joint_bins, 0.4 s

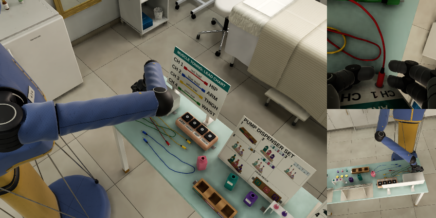R joints 77 3 -113 77 -49 5 46, 687 246 862, -15 31 -94, -46 82 34, 21, tips 0 -23 158, 15 21 160, -15 21 160. Torso joints 931. Base. Camera 344 -920 2337, 24 55 -80, 92 -39 0

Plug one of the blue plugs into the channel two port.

138 134 127 144 123 128 118 35 128 128 128 128 128 128 128 128 128 128 128 128 128
